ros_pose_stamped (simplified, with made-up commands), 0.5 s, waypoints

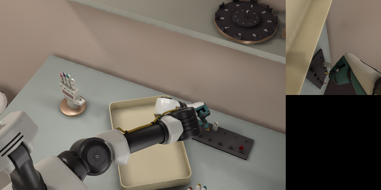R 16 -763 899, -79 -18 -59, 26 -96 -5, 0, tips 15 37 125, 17 49 125, 6 44 65, -10 41 59, -21 40 53. Base. Camera -495 101 2290, 45 -44 -78, -71 -71 -1
pose: {position: {x: 0.0158, y: -0.7635, z: 0.8988}, orientation: {x: 0.882, y: 0.129, z: -0.452, w: 0.036}}
gripper: {position: 0.0000}
thumb: {thumb_x: 0.0148, thumb_y: 0.0371, thumb_z: 0.1248}
index: {index_x: 0.0171, index_y: 0.0486, index_z: 0.1246}
middle: {middle_x: 0.0063, middle_y: 0.0435, middle_z: 0.0653}
ring: {ring_x: -0.0100, ring_y: 0.0405, ring_z: 0.0586}
little: {little_x: -0.0214, little_y: 0.0403, little_z: 0.0532}
base: {forward: 0.0000, left: 0.0000, turn_left: 0.000}

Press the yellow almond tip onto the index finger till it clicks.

pose: {position: {x: 0.1296, y: -0.7294, z: 0.9373}, orientation: {x: 0.771, y: 0.351, z: -0.531, w: -0.003}}
thumb: {thumb_x: 0.0159, thumb_y: 0.0477, thumb_z: 0.1217}
index: {index_x: 0.0184, index_y: 0.0437, index_z: 0.1229}
middle: {middle_x: 0.0063, middle_y: 0.0445, middle_z: 0.0643}
ring: {ring_x: -0.0104, ring_y: 0.0409, ring_z: 0.0584}
little: {little_x: -0.0210, little_y: 0.0404, little_z: 0.0528}
base: {forward: 0.0001, left: 0.0000, turn_left: 0.000}
